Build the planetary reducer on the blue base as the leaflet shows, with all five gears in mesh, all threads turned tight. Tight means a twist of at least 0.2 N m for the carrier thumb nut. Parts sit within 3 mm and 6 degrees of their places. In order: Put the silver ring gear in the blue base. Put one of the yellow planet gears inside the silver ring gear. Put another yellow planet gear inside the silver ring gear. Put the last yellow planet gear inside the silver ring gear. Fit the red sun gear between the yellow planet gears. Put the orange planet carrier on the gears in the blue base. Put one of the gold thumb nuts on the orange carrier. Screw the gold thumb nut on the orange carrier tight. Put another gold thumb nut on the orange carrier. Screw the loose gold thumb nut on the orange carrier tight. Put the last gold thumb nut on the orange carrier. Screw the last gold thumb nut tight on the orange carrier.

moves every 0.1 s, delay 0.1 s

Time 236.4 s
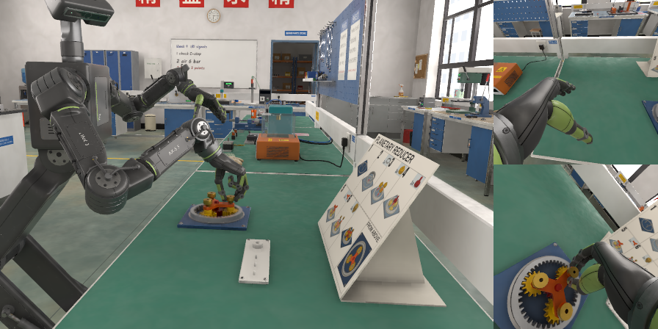C511 R492582539499600501599500511018t515530624i524564625m506562625r490541558l478540552e426563480 L467535650518584449405500467096t515512623i521394624m504394625r487393622l472396602e377533700

R501498499499510500500t499498500i500503500m500504500
R500498499499485499500t500497500i500506500m500506500l500500501
R499499499500463499500i500505500
R498500499500449500500t500498499
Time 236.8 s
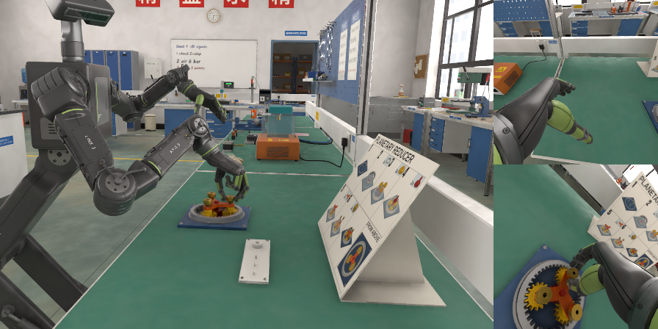C511 R492582539500600500600500502025t514526625i524566625m506566625r490540559l478540553e427563480 L468536650518584448405500467096t515512623i521394624m504394625r487393622l472396602e377533700

R499499499500445500500t500499500m500502500r500500502l500500501
R500498500500444500500m500501500r500500503l501499503e505481484
R500498500501445499500r500500504l501498503
R500498500501445499500r500501503l501498503
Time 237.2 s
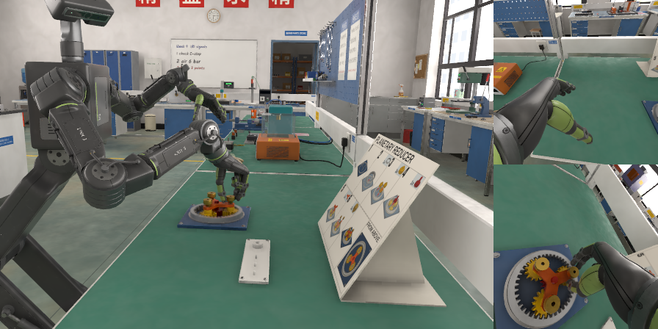C511 R492582539499600499569501572030t514524624i524569625m506569625r490540561l478540555e426555469 L467535650518584449405500467096t515512623i521394624m504394625r487393622l472396602e377533700

R499499499501445500500r500500502l500500502
R499499500501444500500t501503500i500498500m500498500r500500503l500501503
R499498500500442499500t501505500i500496500m500495500
R499498501500442499500t501505500i500496500
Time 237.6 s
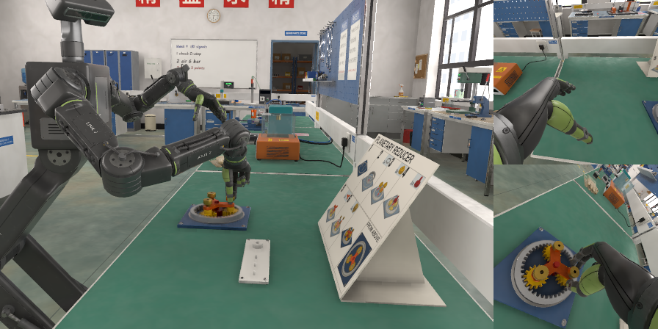C511 R492582539499600500494500600029t514525624i524569625m506569625r490540564l479539558e437549475 L467536650518584449405500467096t515512623i521394624m504394625r487393622l472396602e377533700

R499499501500451500500t500505500i500495500m500495500
R498499500500463500500t500499500i500495500m500495500e523479522
R498499499500486500500t499500500i500495500m500498500e510481501
R499499499500512499500i500497500m500501500
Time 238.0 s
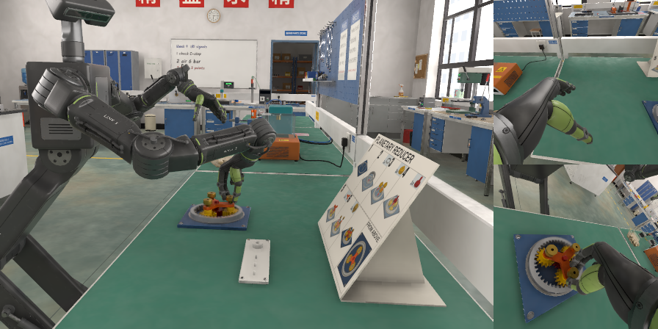C511 R492582539499600501429499570021t516527625i524564625m506563625r490540566l479539560e449541488 L468536650518584448405500467096t515512623i521394624m504394625r487393622l472396602e377533700

R499500498500534499500t500510498i499498499m500497499r500500499l500500499
R500500498500549500500t502517496i498495498m500493497r500500497l500500497
R500499498500556501500t503522493i498492497m499490496l501500497
R500499499501558500500i498490497m499489496r500500497
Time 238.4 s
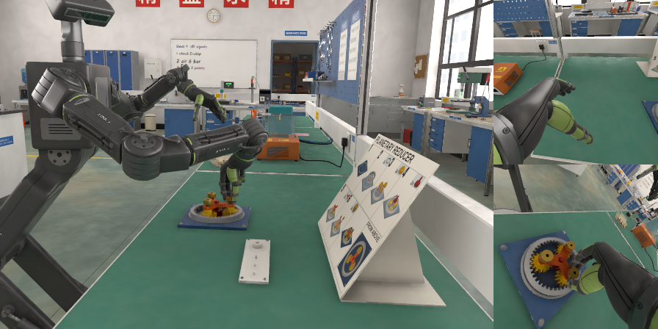C511 R492582539500600500463500593019t514529625i524563625m506563626r490540565l479539559e443542478 L467536650518584448405500467096t515512623i521394624m504394625r487393622l472396602e377533700

R499499499501557499500r500500497l501501498e468512474
R499499500501555499500t503519494l500500498e470526492
R500499500501554500500m500489495r500500497l500500498e475537509
R500499499500555501500r500500497l500500498
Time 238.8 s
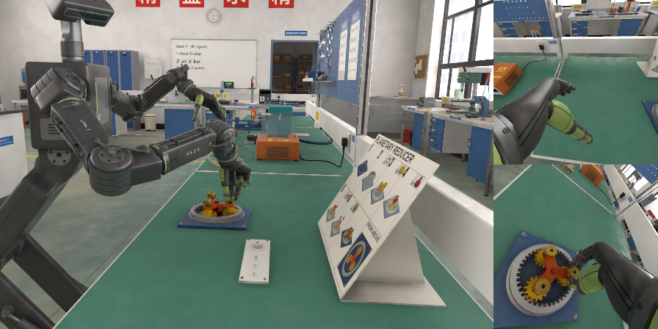C511 R492582539500600500546500589018t515530624i523563625m506563626r490540561l479540555e429550467 L467535650518584449405500467096t515512623i521394624m504394625r487393622l472396602e377533700

R500499499500556501500e494525520
R500499499500557500500m500490496r500501497l500501498
R500498498500552500500t501510497i499495498m500495498r500500499l500500499
R500498498500541500500t500501500i500501500m500500501r500500501l500500501
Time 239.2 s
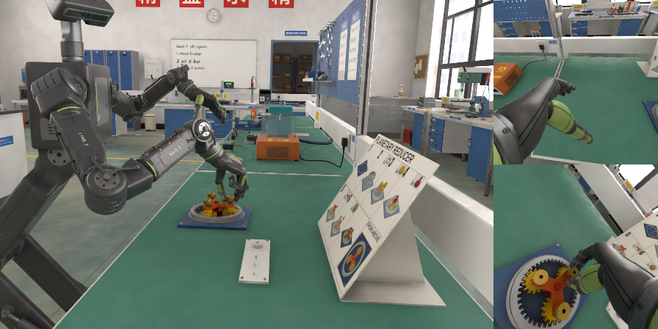C511 R492582539499600501596501527018t516529624i523563625m506562625r491541558l479540553e425562476 L467536650518584448405500467096t515512623i521394624m504394625r487393622l472396602e377533700

R500498499499525500500t500498500i500502500m500502500
R500498499499511500500t500497500i500505500m500505500
Rt500496499i500506500m500507499r500500502l500500502
R499500499500500500500i500504500m500505500r500499503l500500503
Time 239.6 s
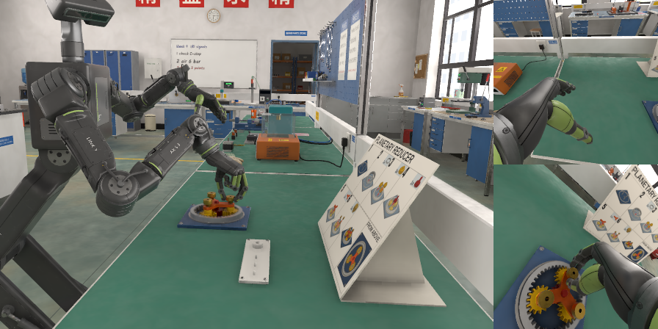C511 R492581539500600501599500485026t515525625i523566625m506566625r491541559l479540554e428566485 L467536650518584448405500467096t515512623i521394624m504394625r487393622l472396602e377533700

hold
R499500500500493500500t500501500r500500502
R499499500500481500500t500501500r500500502l500500502
R499499499500467500500
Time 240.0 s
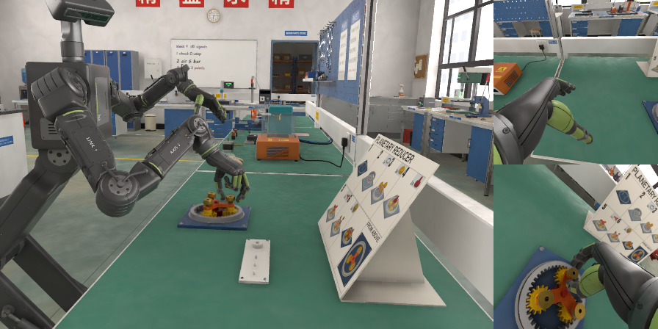C511 R492582539500600500599500489031t515523624i523569625m506569625r491540562l478540557e427566484 L467536650518584448405500467096t515512623i521394624m504394625r487393622l472396602e377533700

R498499499500453500500r500500502
R499499499500445500500r499500502l501499502
R499499499501445499500
R499499499501446499500
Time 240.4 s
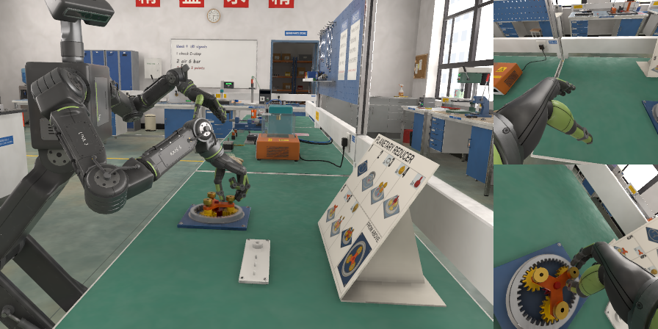C511 R492582539499600499586501551030t515524624i523569625m506569626r490540565l478540559e425558472 L467535650518584448405500467096t515512623i521394624m504394625r487393622l472396602e377533700

R500498499501446500500
R500498500501446500500
R499499501501444500500
R499499500500442499500t500504501i500495500m500495500
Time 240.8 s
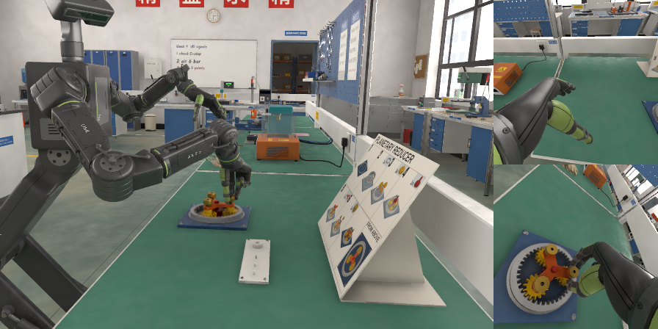C511 R492582539499600500513500599030t515524624i523569625m506569626r490540566l479539560e435550474 L468536650518584449405500467096t515512623i521394624m504394625r487393622l472396602e377533700

R499498500500441499500
R499498500500444500500t500504500i500495500m500494500
R499499500500454500500t500506500i500495500m500494500e528478530
R499499500500470500500t500501500i500494500m500499500e518477515
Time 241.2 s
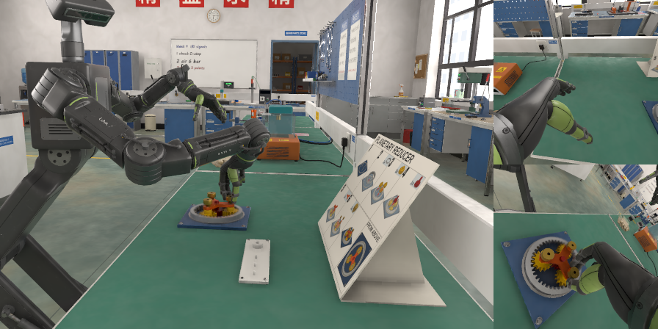C511 R492582539500600500441500581022t515527625i524565626m506565626r490540566l479539560e446544486 L468536650518584449405500467096t515512623i521394624m504394625r487393622l472396602e377533700

R499499499500496499500t499502499i500499499m500499499e505486496
R499499499500521500500t500510497i499496498m500496498r500501499l500500499e490500480
R499500498500542500500t500517495i499493497m499492497r500500497l500500497
R500499498500554500500l501500497
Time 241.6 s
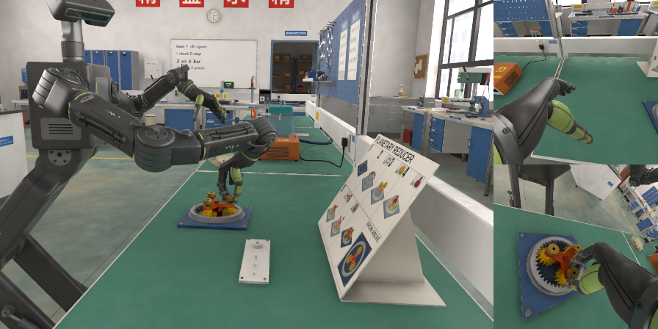C511 R492582540500600500433500574020t515528625i524563625m507563625r490540565l479539560e449539485 L467536650518584448405500467096t515512623i521394624m504394625r487393622l472396602e377533700

R499499498500559500500t503516495r500500497e464515462
R499499499501558500500t504517495i498492498m500491496r500500497l501501497
R499498499501555499500t504519494i498491497m500490496
R499498500501553499500i498490497r500500497l500500498e473521490
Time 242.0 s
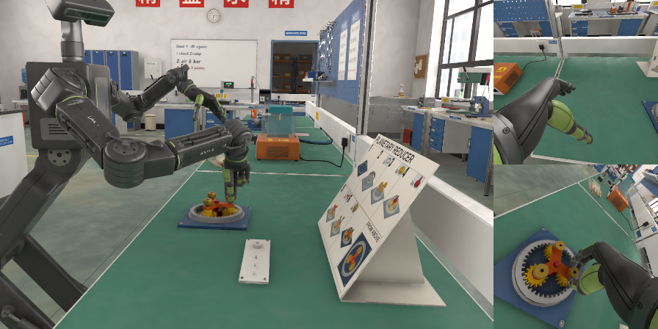C511 R492582539499600500509501600018t514530624i524563625m506563625r490540562l479539556e435544469 L467535650518584449405500467096t515512623i521394624m504394625r487393622l472396602e377533700

R499498500501553500500r500501497l500500498e475541512
R500498499500556500500t504519494m500490496l500500498e482541521
R500498499500558500500
R500498499500559500500t503517495i498491497m500491496r500501499l500500498
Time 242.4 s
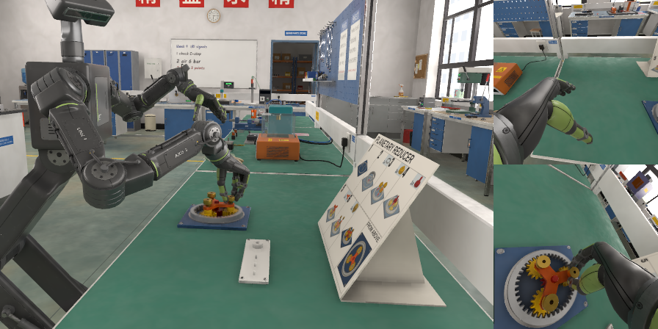C511 R492582539499600500578501562018t515530624i524563625m506562625r490540558l479540553e425557470 L467535650518584449405500467096t515512623i521394624m504394625r487393622l472396602e377533700

R500498499500551499500t501508498i499496499m500496499l500500499
R500498499499539499500t499500500i500501500m500501500r500500501l500500501
R500498499499515500500t499498500i500503500m500503500r500499501
R500498499499488500500t500496500i500505500m500505500
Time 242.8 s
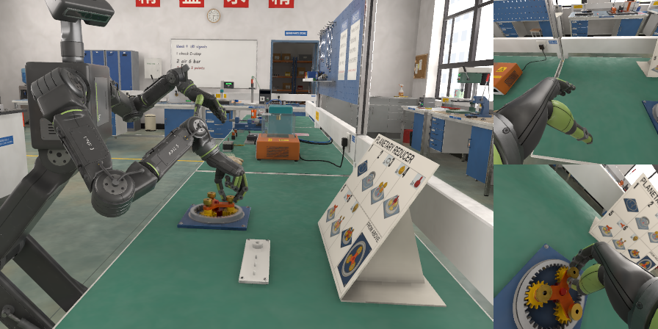C511 R492582539500600501600500494020t515528624i524563625m506563626r490541558l478540552e426565483 L467536650518584448405500467096t515512623i521394624m504394625r487393622l472396602e377533700

R500499499499465500500
R499500498500451500500i500503500
R499499498500445500500m500502500r500500502l500500502
R499498499501445499500i500501500
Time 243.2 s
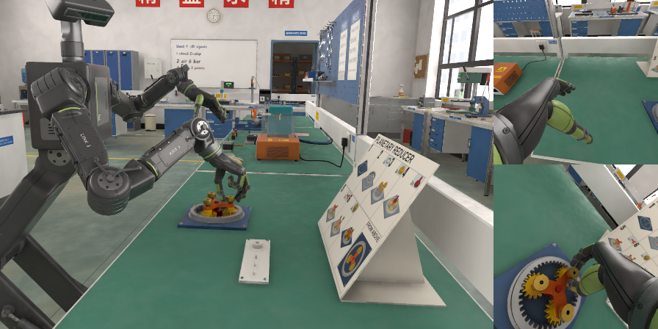C511 R492582539499600500593501536028t514525624i524568625m506568626r490540559l478540553e425560474 L467536650518584448405500467096t515512623i521394624m504394625r487393622l472396602e377533700

R499499500501446499500r500501504
R499499500501446500500r500500504l501500502
R500498500501446500500r500500504
R499499500500443500500
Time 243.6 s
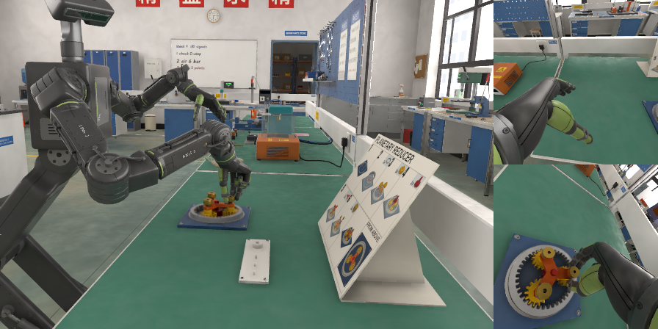C511 R492582539499600500538501592029t514525624i524569625m506569626r490541563l478540556e430552470 L467536650518584449405500467096t515512623i521394624m504394625r487393622l472396602e377533700

R498499500500441499500t501506500i500495500m500494500r500500502l500499503
R499499501501441499500
R499499500500446500500i500495500m500494500
R498499500500457500500t500499500i500495500e526478528
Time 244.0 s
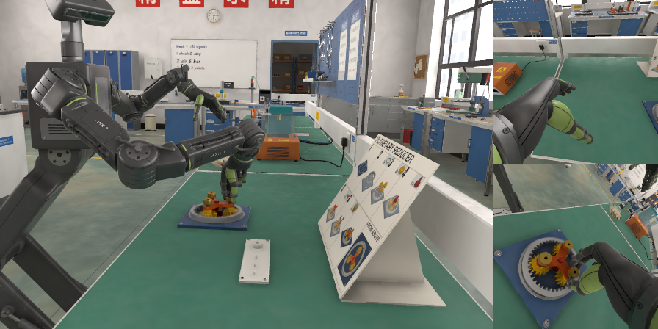C511 R492582539500600501455499589022t515528625i524565625m506565626r490540566l479539559e443546482 L468536650518584449405500467096t515512623i521394624m504394625r487393622l472396602e377533700

R498499500500475500500t499506498i499498499m500497498e516478511
R499499499500501499500t500514496i499496498m500495497r500500497l501501498
R499499498500526499500t500517495i499495498m500495497e489502477
R499498498500545500500r500500497l501501497
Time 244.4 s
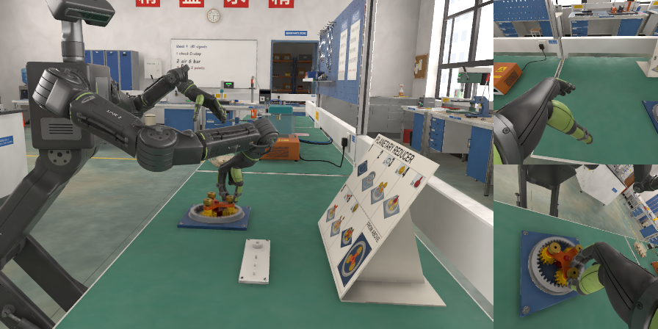C511 R492582540500600500426500567020t515528624i524563625m506563625r490540565l479539559e450539488 L468536650518584448405500467096t515512623i521394624m504394625r487393622l472396602e377533700

R499498499500555501500t502516496i499494499m500493498r500500497e468516463
R499498499500559500500t503517495i499493498m500491497r500500497l500500498
R499498499501558500500t504519494i498492497r500500497l500500498
R499498500501555500500i498491497m499490496r500500497l500500498e471510477
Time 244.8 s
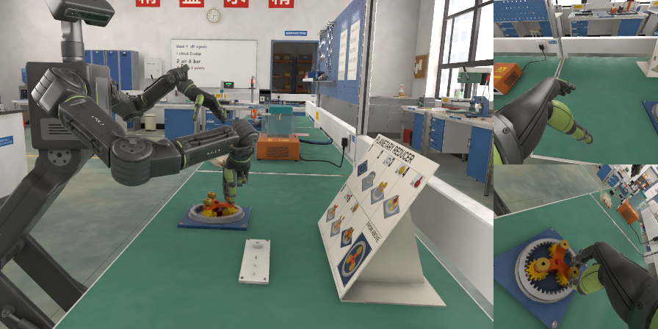C511 R492582539499600499493501600018t514530624i524563625m507564625r490540561l479540556e438544472 L467535650518584448405500467096t515512623i521394624m504394625r487393622l472396602e377533700

R499498500501553499500l500501498e474525495
R500498500500554499500t504519494r500501497l500501498e476540513
R500498499500556500500e484538522
R500498499500558500500t504519494l500501498
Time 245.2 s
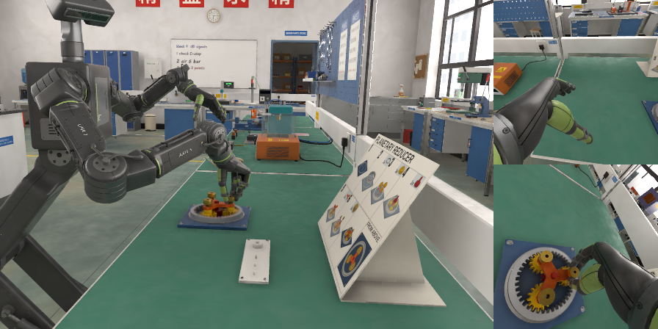C511 R492582539499600500566501575018t514530624i523563625m506563625r491540558l479541553e426554468 L467535650518584449405500467096t515512623i521394624m504394625r487393622l472396602e377533700

R501498499500558499500t503515496i499493498m500492497
R501498499500549499500t501506498i500497499m500497499l501500500
R501498498500537499500t499499500i500501500m500501500r500500501l500499501
R500498498499521500500t499498500i500503500m500504500
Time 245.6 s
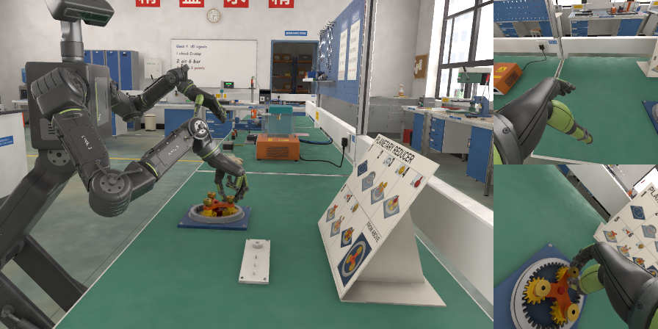C511 R492582539499600501600501504019t515529624i524563625m506563625r491541557l479541552e426564480 L467536650518584449405500467096t515512623i521394624m504394625r487393622l472396602e377533700

R500498498499508500500t500497500i500505500m500505500
hold
Ri500502500
R499498500500499500500
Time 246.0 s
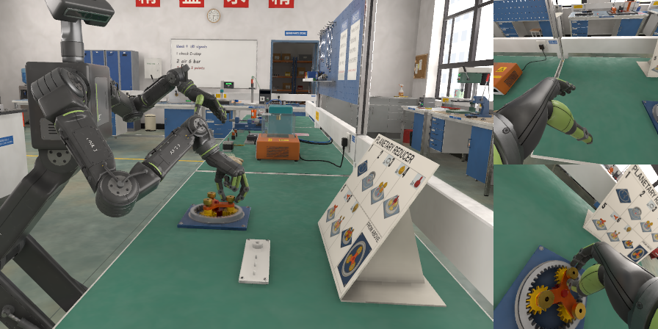C511 R492582539500600500599500485027t514525624i524568625m506567625r491541558l478540552e427566485 L467536650518584448405500467096t515512623i521394624m504394625r487393622l472396602e377533700

R499499500500489500500
R499499500500476500500m500501500r500500502l501500502
R499500498500461500500i500501500r500500503l500500503
R499499499500449500500t501499500r500499503l500499503
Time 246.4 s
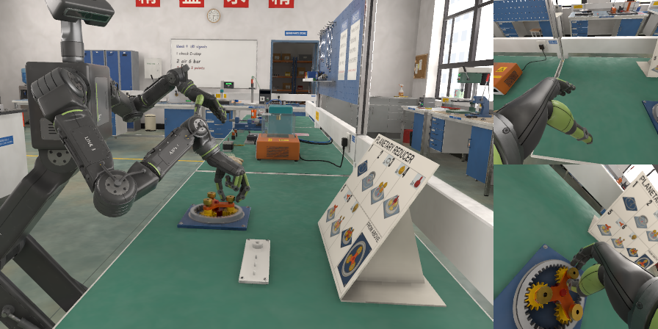C511 R492582539499600500600501503028t514525624i524568625m506568625r491541558l478540553e426565481 L467536650518584448405500467096t515512623i521394624m504394625r487393622l472396602e377533700

R499499499500445499500l500500503
R499498499501445499500r499500502
R499499499501446500500r500500502l500500502
R500499500501446500500t500501500m500499500r500500505l501499503
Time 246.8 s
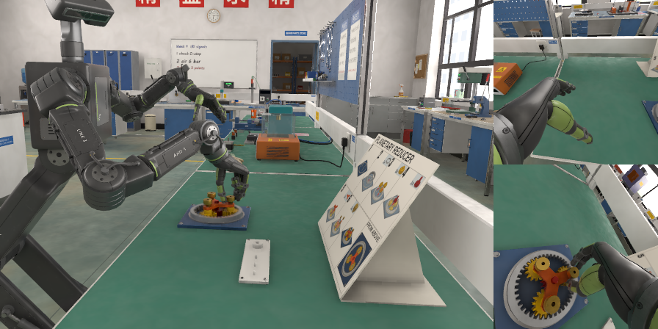C511 R492582539500600499561501579029t515524624i524569625m506569625r490540562l478540557e428553469 L467536650518584449405500467096t515512623i521394624m504394625r487393622l472396602e377533700

R500499500501446500500t500505500i500496500m500495500r500500504
R499499500501444500500
R498498500501450499500t500504500m500495500
R499498500500461499500t500504500i500496500m500495500
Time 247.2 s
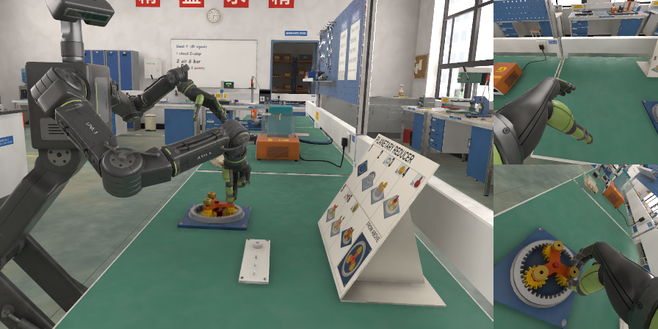C511 R492582539499600500484500599022t515528624i524566625m506565625r490540566l479539560e439548478 L468536650518584449405500467096t515512623i521394624m504394625r487393622l472396602e377533700

R499498500500483500500t500499500m501500500
R498499499500509500500t500501500i500501501m500499500
R498500498500532500500t500509497i499498499m500497498r500500499l500500499
R499499498500548500500t501517495i499496498m500493497r500500497l500500497
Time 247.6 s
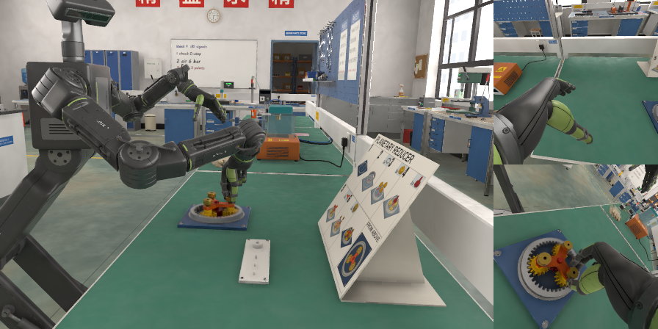C511 R492582539500600500474500597022t515527625i524565626m506564626r490540566l479539560e438549477 L468536650518584448405500467096t515512623i521394624m504394625r487393622l472396602e377533700

R500499499500555500500i499494498m500492497
R500498500500556500500t503516495i499493498m500491496r500500497e471517486
R500498500501556500500t503518495i499491498m499489496r500500497l501501498e475525500
R500498499501556499500l501501498
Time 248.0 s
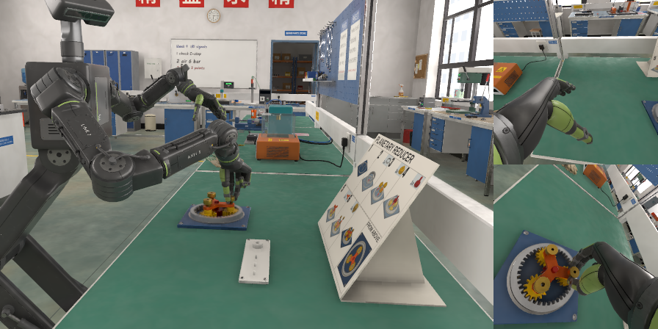C511 R492582539499600499542501591019t514530624i524564625m507564625r490540563l479539557e429553470 L467535650518584449405500467096t515512623i521394624m504394625r487393622l472396602e377533700

R500498499500556500500t503519494r500500497l501501498e491522517
R500499499500557500500r500500497l500500498
R501498499500552500500t501510497i499496499m500494498r500500499l500500499
R501498499500541500500t500501500i500499500m500499500r500500501l500500501
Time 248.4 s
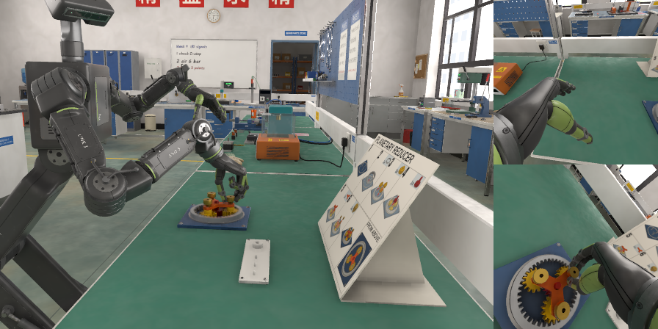C511 R492582539499600501596501529018t516530624i524564625m506563625r490540560l479540554e424563477 L467535650518584449405500467096t515512623i521394624m504394625r487393622l472396602e377532700

R501498499499522500500t500498500i500502500m500502500
R500498499499496500500t500497500i500505500m500505500
R500499499499472500500t500497500i500505500m500505500
R499500498500455500500m500504500
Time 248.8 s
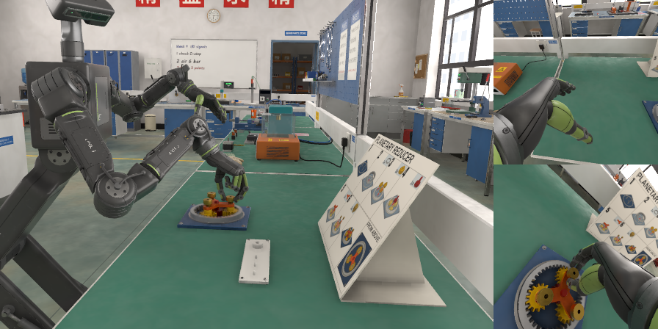C511 R492582539500600500600500497024t515526625i524565625m506565625r490540561l479540555e426566484 L468536650518584448405500467096t515512623i521394624m504394625r487393622l472396602e377533700

R498500499500446500500
R498499499500444500500m500501500r500500502l500500501
R499499499501445500500m500501500r500500503l500499502
R500499500501444500500r500501503l500499503
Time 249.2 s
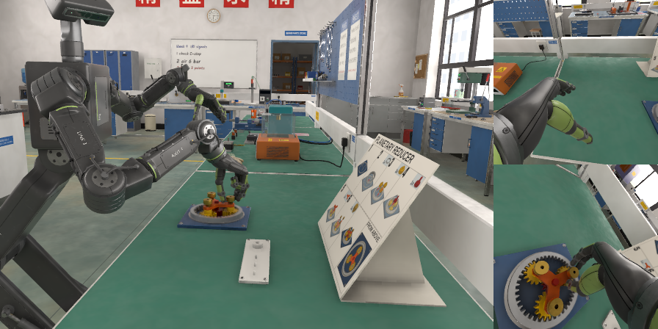C511 R492582539499600499576501565029t515524625i524569625m506568625r491540561l479540555e425558472 L467535650518584449405500467096t515512623i521394624m504394625r487393622l472396602e377533700

R500499500501444500500t500506500i500495500m500495500r500500504l500499504e524488512
R499499500501443500500
R498499500501446500500t500506500i500495500m500495500
R499498500501457499500t500501500i500495500m500494500
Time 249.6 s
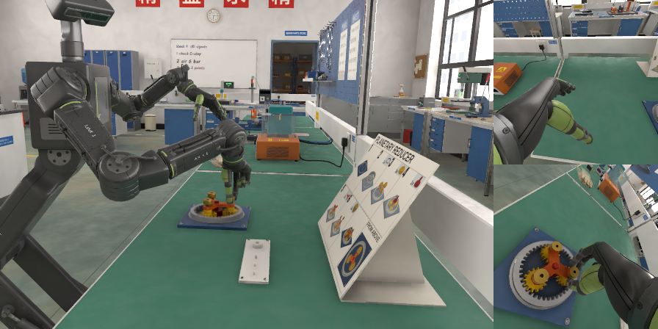C511 R492582539499600500502500600022t515528625i524565625m506565626r491540566l479539560e435552475 L468536650518584449405500467096t515512623i521394624m504394625r487393622l472396602e377533700

R499498500500473499500t500505499i499498500m500497499l500500499
R499499499500499500500t501514496i499495498m500495497r499500497l500500498
R499499499500523500500t501522493i498492497m500493496l501500497
R499499498500542500500t501522492i499491497m500492496r500500497
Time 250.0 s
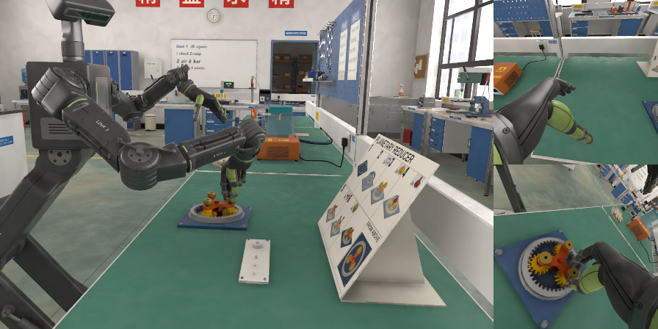C511 R492582539500600500465500594020t515528625i524563626m506563625r490540566l478539559e441548481 L468536650518584448405500467096t515512623i521394624m504394625r487393622l472396602e377532700

R500499499500553500500m500490496r500500497l501501497
R500498499500556500500t503520493i498490497r500500497
R499498500501556500500i498490497r500500497l501500498e474516489
R500498500501556500500r500500497l500500498
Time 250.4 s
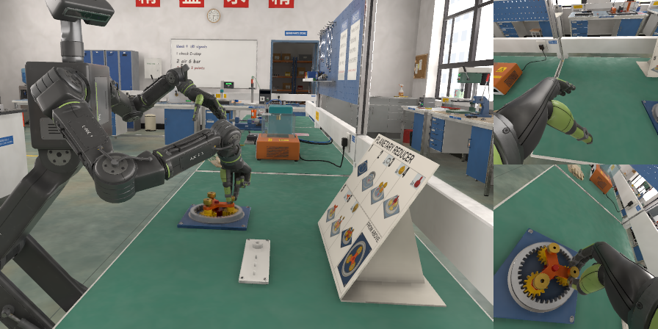C511 R492582539499600499535501594018t514531624i524563625m507564625r490540562l479540556e430553471 L467535650518584449405500467096t515512623i521394624m504394625r487393622l472396602e377532700

R500498499500555500500e489521512
R500498499500556500500m499490496r500501497l500500498
R501498499500556500500t502515496i498493498m499492498r500501498
R501498499500547500500t501505499i499498499m500498499r500500501l501500500
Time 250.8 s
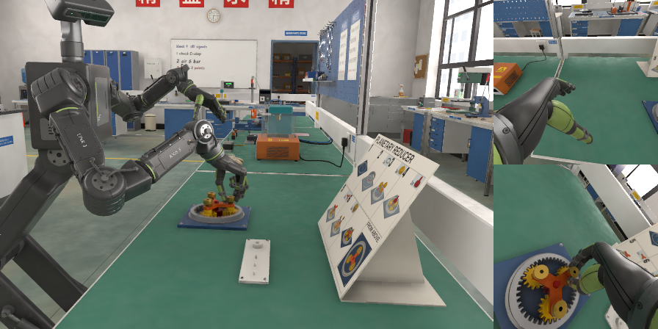C511 R492582539499600501593501538018t515530624i524563625m507563625r490540559l479540553e424562475 L467536650518584449405500467096t515512623i521394624m504394625r487393622l472396602e377533700

R501498498500534500500t500499500i500501500m501502500l500500501
R500498498499518500500t500498500i501504500m501504500
R500499499499506500500t500497499i501506500m500506500
Ri500505500
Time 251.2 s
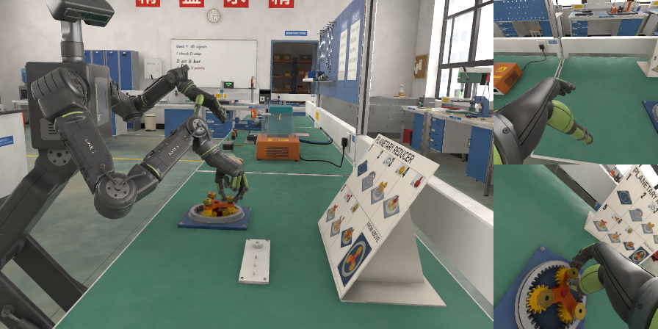C511 R492582539500600501599500486023t514527625i524564625m507565625r490540559l479540554e426568486 L467536650518584448405500467096t515512623i521394624m504394625r487393622l472396602e377533700

R499500499
hold
hold
R499499499500488500500r500500502l500500502
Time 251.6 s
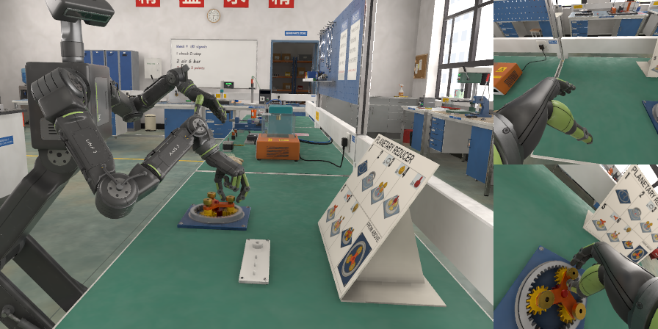C511 R492582539500600501599500486029t514525624i524569625m507569625r490540560l478540554e426567487 L467536650518584448405500467096t515512623i521394624m504394625r487393622l472396602e377533700

R499499499500474500500r500500503l501499502
R499499499500459500500r500500504l501499503
R499499499500448500500r500501503
R499499499500444500500r500500503l500500502
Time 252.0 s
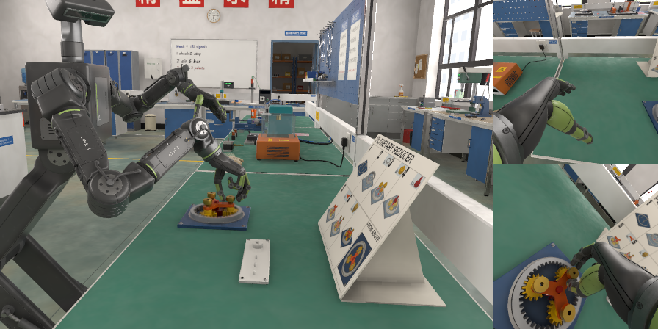C511 R492582539499600500595501532029t514525624i524569625m507569625r490540563l479539556e424564479 L467536650518584448405500467096t515512623i521394624m504394625r487393622l472396602e377533700

R499499499501444500500t501500501l500500502
R499498500501444500500r500500502
R500498500501444499500t501502500i500497500m500497500l500500502e522486508
R500498500501443499500t500505500i500495500m500495500
